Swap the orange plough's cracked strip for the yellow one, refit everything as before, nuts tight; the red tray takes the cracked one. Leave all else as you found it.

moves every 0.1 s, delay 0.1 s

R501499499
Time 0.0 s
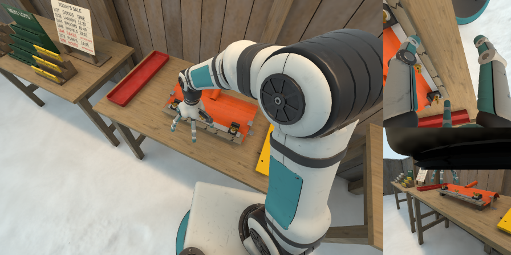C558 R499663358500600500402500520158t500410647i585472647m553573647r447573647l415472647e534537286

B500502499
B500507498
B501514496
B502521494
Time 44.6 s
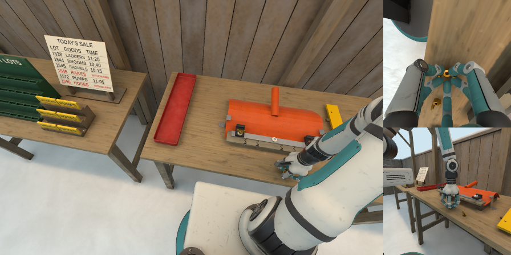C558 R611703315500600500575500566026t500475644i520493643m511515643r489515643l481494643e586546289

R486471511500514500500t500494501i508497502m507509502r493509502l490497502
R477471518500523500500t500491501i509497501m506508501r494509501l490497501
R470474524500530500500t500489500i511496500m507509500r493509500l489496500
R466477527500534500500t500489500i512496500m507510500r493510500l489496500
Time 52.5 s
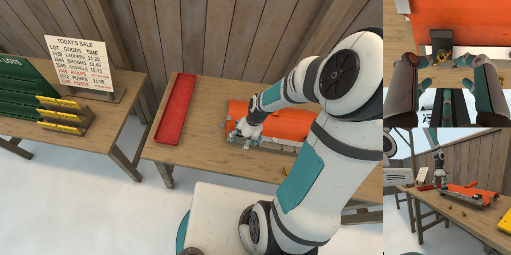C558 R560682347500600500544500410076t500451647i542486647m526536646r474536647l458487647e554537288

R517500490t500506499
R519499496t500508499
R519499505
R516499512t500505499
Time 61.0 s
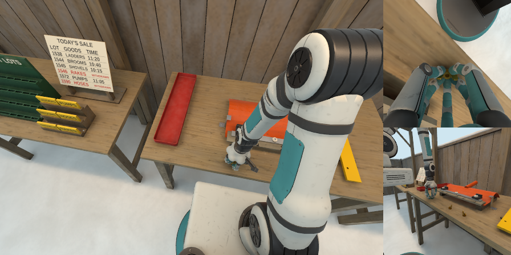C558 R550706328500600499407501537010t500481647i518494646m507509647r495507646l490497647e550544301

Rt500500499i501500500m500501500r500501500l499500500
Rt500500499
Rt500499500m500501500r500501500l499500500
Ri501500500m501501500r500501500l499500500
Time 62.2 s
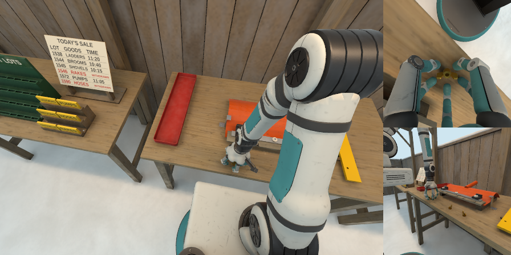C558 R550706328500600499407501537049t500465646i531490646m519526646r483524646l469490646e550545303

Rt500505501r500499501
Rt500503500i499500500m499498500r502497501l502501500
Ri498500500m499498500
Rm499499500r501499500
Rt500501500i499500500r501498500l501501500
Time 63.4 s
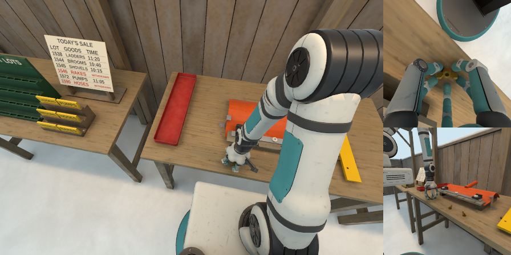C558 R550706328500600499407501537041t500471647i527491646m516523647r484523647l472491647e550545302

R501476502
R502466506501499500500t500499500i501500500m501502500r498502500l499499500
R505459515500497500500t500495500i505498500m503504500r496505500l495498500
R507457525500496500500t500492500i508497500m505507500r494508500l492497500
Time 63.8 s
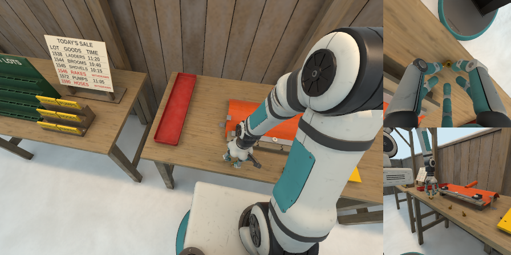C558 R551694330500600500407500536042t500471647i528491646m517523647r483523647l473491647e550539292

R510465537500494500500t500490500i510497500m507509500r493509500l489497500
R512475545500493500500t500489500i511496500m507510500r493510500l488497500
R513487551500492500500t500491500i509497500m506508500l491497500
R512495550500492500500
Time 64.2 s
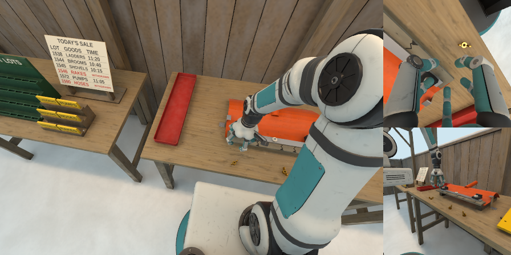C558 R555680348500600500404500527066t500459647i539487646m524533647r476533647l461488647e552536286

R510498538500494500500
R507499523500496500500r499501500
R504499510
R501499502
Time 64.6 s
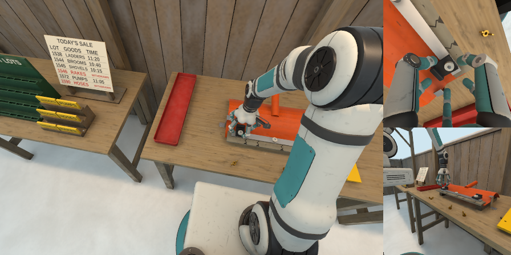C558 R559680362500600499402501519074t500455647i543486646m526537647r474536647l458486647e553540295

hold
R501499499
hold
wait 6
R501504500498500501500
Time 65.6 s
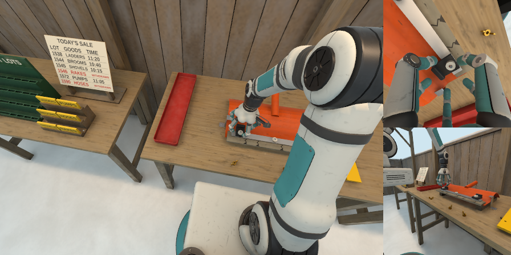C558 R559680363500600500402501519074t500455647i543486646m526537647r474536647l458486647e553541296

R501510501495500502500
R502516501495500501500
R502519500497500500500
R501515499
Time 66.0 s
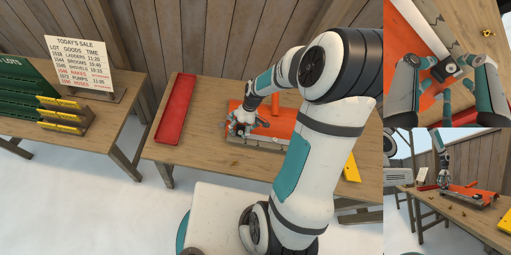C558 R559684363499600494402500519074t500455647i543486646m526537647r474536647l458486647e554544301

R500508498
R500503498
hold
hold
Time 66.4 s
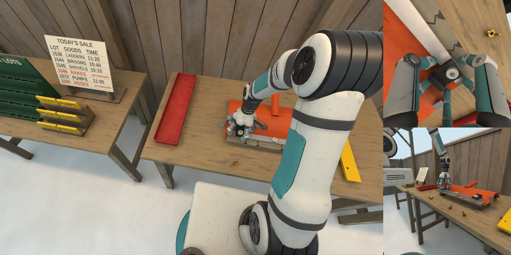C558 R559689363499600493402501519074t500455647i543486646m526537647r474536647l458486647e554546304

Rt500503500i499500500m499499500r501498500l501501500
Rt500506500i496501500m497496500r503496500l505502500
hold
R501499499t500506500i496502500m497496500r503496500l505501500
Rt500506500i496502500m497496500r503496500l505501500
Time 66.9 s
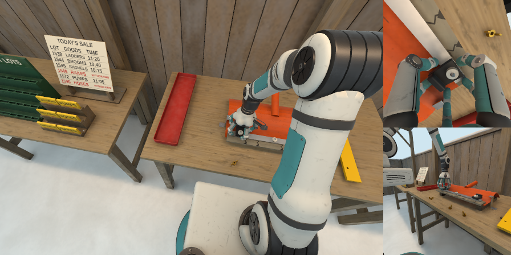C558 R559689363499600493402501519067t500460647i540487646m524534647r476533647l461487647e554546304

Rt500506500i496502500m497496500r503496500l505501500
Rt500506500i499500500m497496500r503496500l501501500
Rt500506500i501499500m497496500r503496500
Rt500501500m497496500r503496500
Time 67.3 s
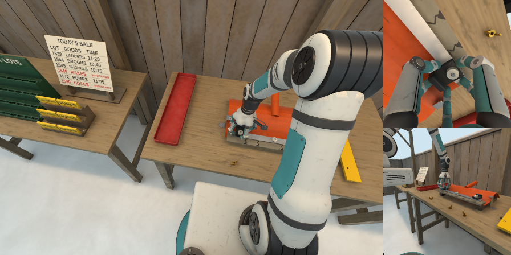C558 R559689363499600493402501519055t500466647i538488647m521530647r479529647l464488647e554546304

Rm497496500r503496500l500499500
Rm497496500r503496500
Rm497496500r500500499
Rm497496500
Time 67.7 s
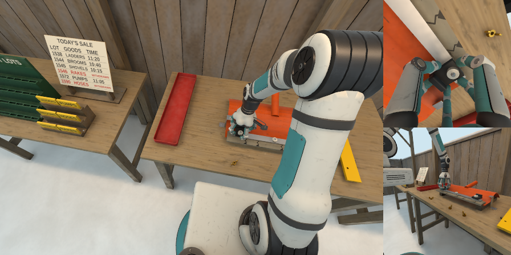C558 R559689363499600493402501519048t500467647i539487647m518525647r482525647l463488647e554546304

Rt500502499i499500500m499499499r501498499l502501499
Rt500508497i492503498m496494497r506492497l509503497
Rt500513495i485505495m492488493r510486494l515505494
Rt500515494i481506493m489484491r512484492l519506493
R501496498502500500500r510485492
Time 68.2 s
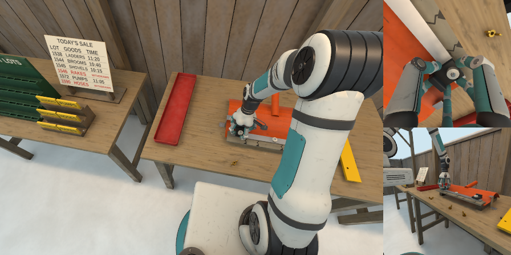C558 R559689363499600493402501519043t500468647i538488646m516523646r484524646l465489646e554546304

R501492498504500500500m491485492l517505494
R500486498505500499500i483505494r508485493
R500482498504500499500
R500482498
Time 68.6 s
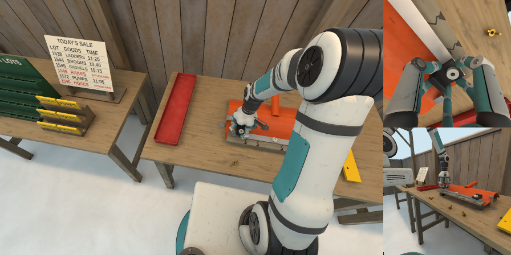C558 R559685363500600499402500519042t500468647i537488646m515523646r484523646l466489646e554544300

R501485499
R501492499
hold
R501499499m493485493r507485493l517504494
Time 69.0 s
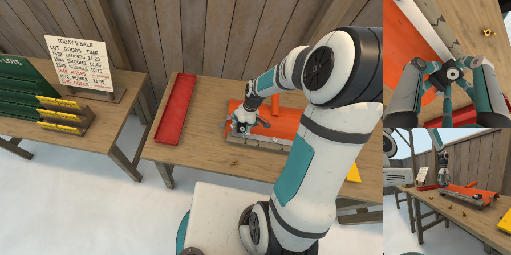C558 R559680363500600499402500519042t500468647i537488646m515523646r484523646l466489646e554541296

hold
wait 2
R496498493501501500500
R489498486
R479498476
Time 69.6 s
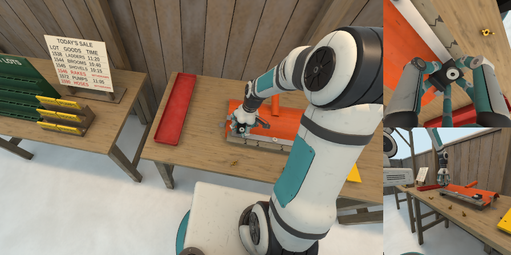C558 R557680361500600500402500520042t500468647i537488646m516522646r484523646l466489646e553540295

R471500467i483504494m494485493r507484493
R467506462
R466513461
R467521463500501501500
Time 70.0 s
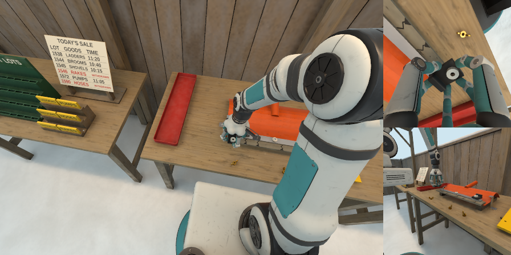C558 R544682347501600500402501520042t500468647i537488646m516522646r484523646l466489646e549537288

R470528465
R475532470
R480532477
R489530486
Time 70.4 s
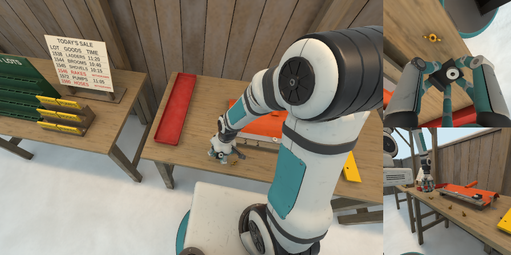C558 R532695333500600500402500521042t500468647i537488646m516522646r484523646l466489646e542539291

R496527493
R499519497
R500511499t500511496i486503496m496489495r505488495l513503496
Rt500504499i495501499m499496499r502496499l505501499
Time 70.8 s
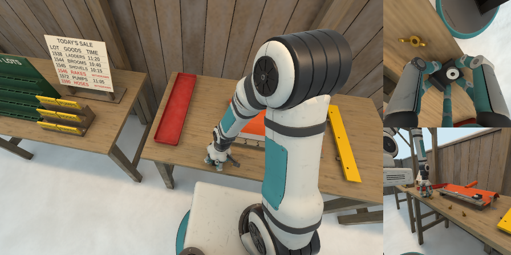C558 R529706331500600500402500521042t500468647i537488646m516522646r484523646l466489646e537545301

R501500499t500499500i501500500m500501500r500501500l499500500
R501500499
Rt500499500m500500499r499500500
Rt500499500i501500500m501500500r499500500l499500500
Rt500497500i502499500m502502500r498502500l497499500
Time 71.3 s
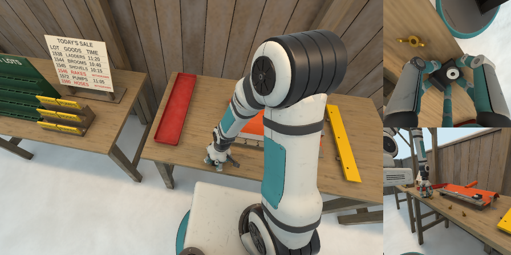C558 R529706331500600500402500521046t500466647i539487646m517524646r483525646l463488646e537546302

Rt500491500i507497500m506507500r494507500l493497500
Rt500488500i508497500m509511500r491511500l492497500
Rt500488499m507509500r493509500l495498500
Ri505499500r496505500
Rt500499500i502499500
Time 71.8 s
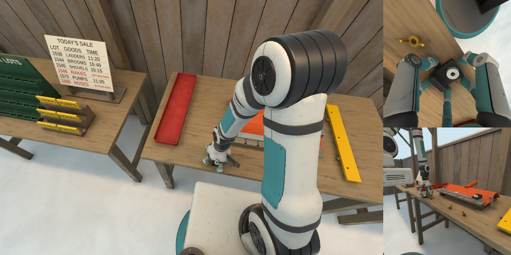C558 R529706331500600500402500521071t500454646i546485646m524534646r476534646l457486646e537546302

Rt500503500
hold
Rt500503500
hold
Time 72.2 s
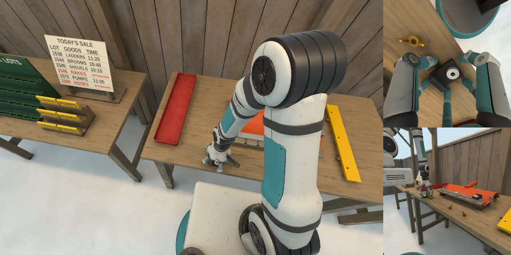C558 R529706331500600500402500521070t500456646i548484646m525535646r475535646l457486646e537546302

Ri501500501
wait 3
Rl501501500
Rl502501500
hold
Rl502501500
hold
R501499499l501500500
R501494499i501501500
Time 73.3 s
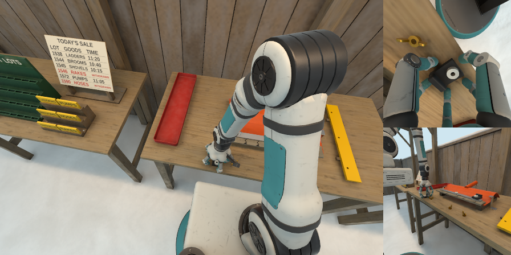C558 R529706331500600500402500521070t500457646i548484647m525535646r475535646l459487646e537546302

R501488499
R504479500i499500499
R510473500t500498500m501502500r498502500l498500500
R523472502i499500500
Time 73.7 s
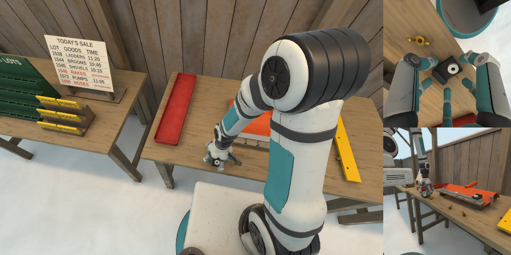C558 R531699331500600500402500521070t500457646i548485646m525535646r475535646l459487646e539542297

R536474504i499500500
R546477506i498501500
R552481507i497501500
R555485507i497501500
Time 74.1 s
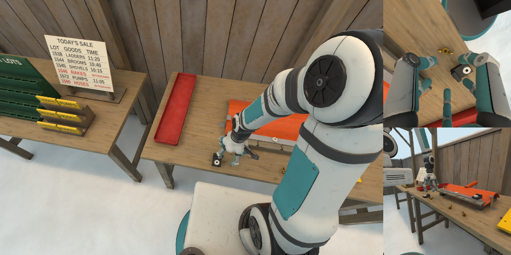C558 R547689333499600500402499521074t500455646i546485646m526537646r474537646l457487646e548536287

R556489507i497501500
R557492507
R557494507500499499500
R557495508
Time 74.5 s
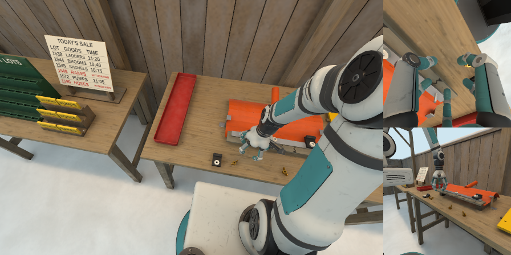C558 R574684337499600500402499520075t500455646i543486646m526537646r473537646l457487646e559536284

R558495508
R558495508
R557496507
R557496507
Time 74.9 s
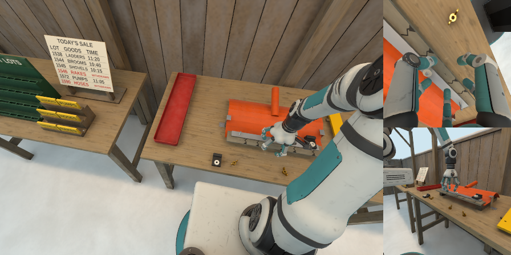C558 R596682340499600500402499520075t500455646i543486646m526537646r473537646l457487646e567538286

R557496507
R557496507500499499500
R556496507
R554497507
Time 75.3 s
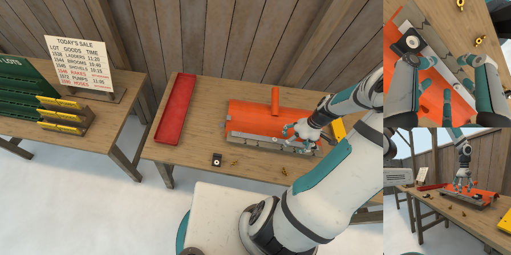C558 R621681344499600500402499519075t500455646i543486646m526537646r473537646l457487646e578542289

R550498506
R537498504
R522498503
R510498501500500499500
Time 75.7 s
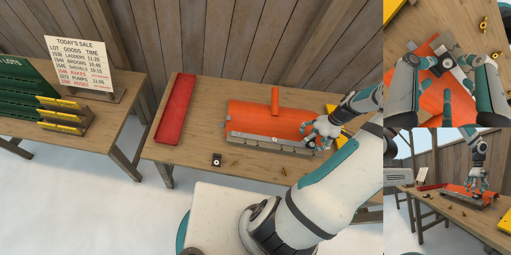C558 R641680346499600500402499519075t500455646i543486646m526537646r473537646l457487646e588549292

R503499500
hold
hold
R499499499
hold
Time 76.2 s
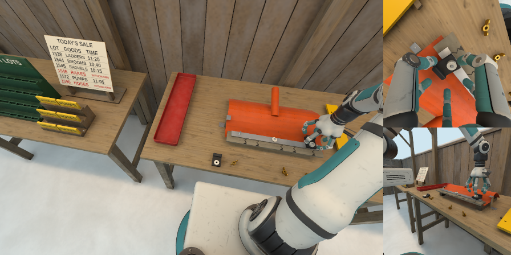C558 R642680347500600500402500519075t500455646i543486646m526537646r473537646l457487646e589549292

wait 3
R499499499
hold
hold
R499504500497500500500
R499510500494501501500
R500516501494501501500
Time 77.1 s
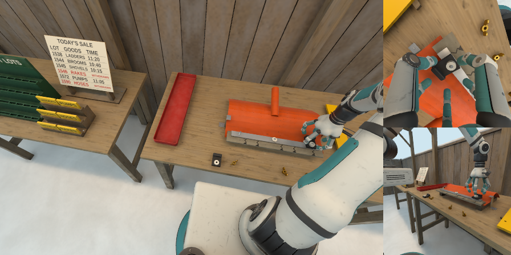C558 R642681347500600497402500519075t500455646i543486646m526537646r473537646l457487646e589550293

R500519500497500501500
R500515499
R499508499500500500500
R499503499
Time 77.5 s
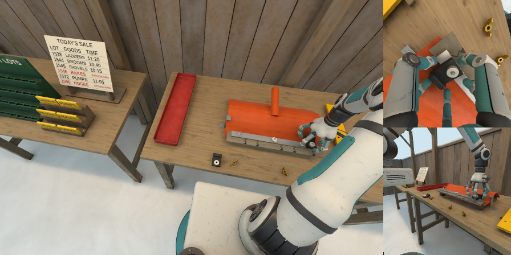C558 R642688347498600493402500520075t500455646i543486646m526537646r473537646l457487646e592555297

hold
R500499499
Rt500501500i499500500m500499500r501499500l501500500
Rt500504500i496501500m498496500r503496500l504501500
hold
Rt500504500i496501500m498496500r503496500l504501500
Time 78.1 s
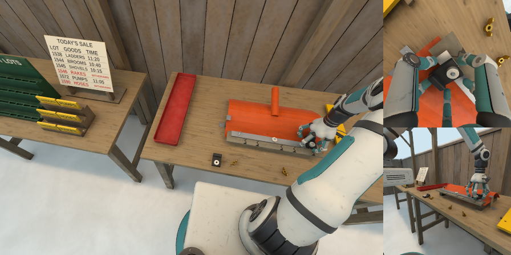C558 R642689347498600492402500520073t500456646i542486646m526536646r474536646l458487646e593556298

Rt500504500i496501500m497497500r503496500l504501500
Rt500504500i496501500m497497500r503496500l504501500
Rt500504500i499500500m497497500r503496500l504501500
Rt500504500i501500500m498497500r503496500l504501500
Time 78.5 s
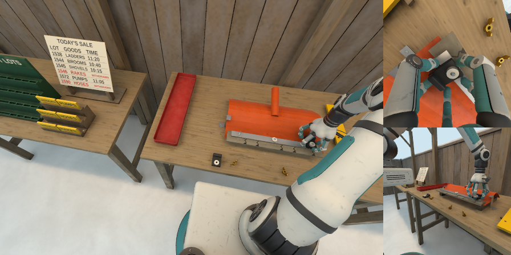C558 R642689347498600492402500520061t500461646i538487647m523532646r478531646l463488646e593556298

Rt500504500m498497500r503496500l499500500
Rt500504500m498497500r503496500l499500500
Rt500504500m498497500r503496500
Rt500504500m498497500r503496500
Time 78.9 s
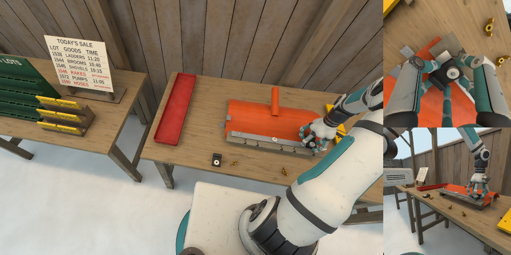C558 R642689347498600493402500520052t500466646i540487647m520528646r481526646l463489647e593556298

Rt500499500m498497500r501498500
Rm498497500r499500500
Rm498497501
Rm498497500
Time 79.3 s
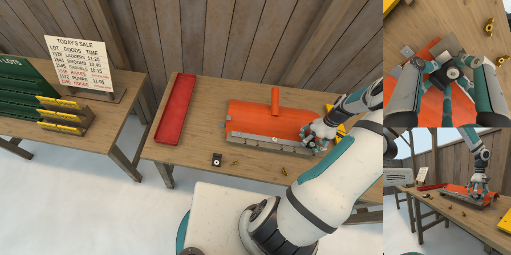C558 R642689347498600493402500520048t500466647i540487647m518525646r482525647l463488647e593556298

Rm497496500
Rt500501500i498500500m499498499r502498499l502500500
Rt500506498i491502498m495493497r506493497l509502498
Rt500511496i485505495m492488493r510487493l515505495
